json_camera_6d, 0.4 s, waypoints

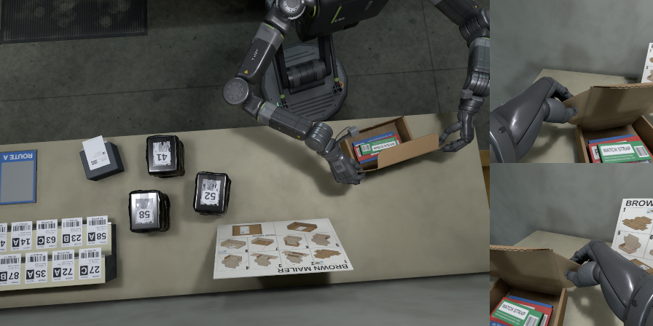R 392 31 1177, 69 10 72, 18 94 -29, 0, tips 15 40 124, 20 54 125, 5 52 125, -12 50 122, -28 50 109. L 668 -60 1188, -56 50 66, -44 -85 28, 0, tips 15 -42 124, 20 -56 125, 5 -54 125, -12 -51 122, -28 -51 109. Base. Camera 1339, 0 -15 -99
{"right": {"position": [0.392, 0.031, 1.177], "rotation": [0.704, -0.328, -0.630, 0.176, 0.940, -0.293], "gripper": 0.000, "thumb": [0.015, 0.040, 0.124], "index": [0.020, 0.054, 0.125], "middle": [0.005, 0.052, 0.125], "ring": [-0.012, 0.050, 0.122], "little": [-0.028, 0.050, 0.109]}, "left": {"position": [0.668, -0.060, 1.188], "rotation": [-0.705, 0.130, -0.697, -0.436, -0.854, 0.283], "gripper": 0.000, "thumb": [0.015, -0.042, 0.124], "index": [0.020, -0.056, 0.125], "middle": [0.005, -0.054, 0.125], "ring": [-0.012, -0.051, 0.122], "little": [-0.028, -0.051, 0.109]}, "base": [0.000, 0.000, 0.000]}

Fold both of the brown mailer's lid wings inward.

{"right": {"position": [0.396, 0.019, 1.179], "rotation": [0.717, -0.106, -0.689, -0.144, 0.944, -0.295], "gripper": 0.000, "thumb": [0.016, 0.055, 0.118], "index": [0.020, 0.046, 0.122], "middle": [0.005, 0.047, 0.123], "ring": [-0.012, 0.046, 0.121], "little": [-0.028, 0.050, 0.109]}, "left": {"position": [0.658, -0.068, 1.189], "rotation": [-0.579, 0.317, -0.751, -0.697, -0.670, 0.255], "gripper": 0.000, "thumb": [0.017, -0.058, 0.117], "index": [0.020, -0.047, 0.122], "middle": [0.005, -0.050, 0.123], "ring": [-0.012, -0.048, 0.121], "little": [-0.028, -0.051, 0.109]}, "base": [0.000, 0.000, 0.000]}
